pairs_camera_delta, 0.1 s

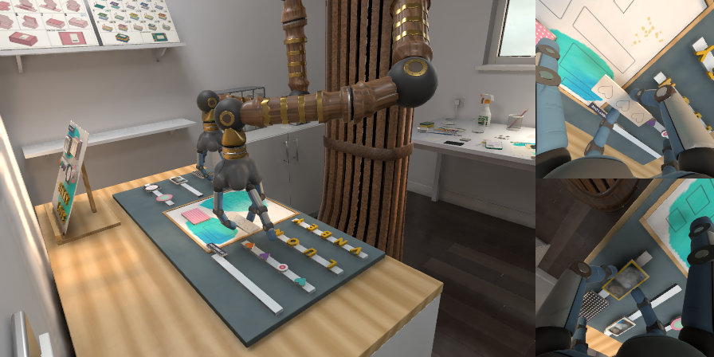R -198 -15 1317, 6 93 36, -79 27 -55, 43, tips 0 -32 179, 135 0 167, 0 30 179, -134 0 167. L -71 111 908, 6 93 36, 79 -26 55, 35, tips 0 27 179, 135 0 167, 0 -28 179, -134 0 166. Base. Camera 505, -6 -93 -36

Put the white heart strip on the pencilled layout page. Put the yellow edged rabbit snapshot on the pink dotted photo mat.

R: position x=+0 y=+0 z=+0 grip=-15 thumb thumb_x=+0 thumb_y=+2 thumb_z=-1 index index_x=+1 index_y=+0 index_z=-1 middle middle_x=+0 middle_y=-3 middle_z=-1 ring ring_x=+0 ring_y=+0 ring_z=+0 | L: position x=-11 y=-15 z=+47 rotation rx=+0.3 ry=+0.0 rz=+0.1 grip=-15 thumb thumb_x=+0 thumb_y=-3 thumb_z=-1 index index_x=+0 index_y=+0 index_z=+0 middle middle_x=+0 middle_y=+4 middle_z=-2 ring ring_x=+0 ring_y=+0 ring_z=+0 | base forward=+0 left=+0 turn_left=+0.0
